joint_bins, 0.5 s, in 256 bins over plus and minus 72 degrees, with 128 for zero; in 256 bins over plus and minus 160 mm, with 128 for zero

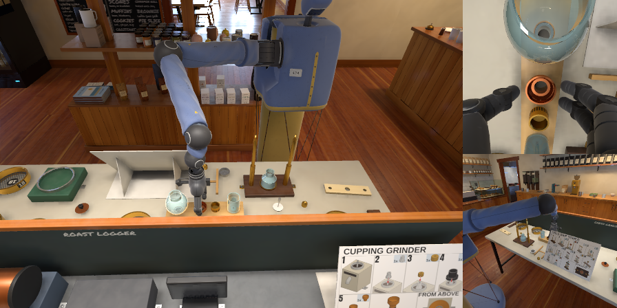R joints 114 57 -132 87 -68 13 -59, 782 -586 880, 0 0 -100, -100 4 0, 67, tips 0 -45 177, 15 44 178, -15 44 178. Torso joints 668. Base. Camera 1480 -507 1763, -76 6 -65, 7 100 1

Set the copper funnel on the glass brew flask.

124 129 133 127 127 126 127 112 128 128 128 128 128 128 128 128 128 127 128 128 128
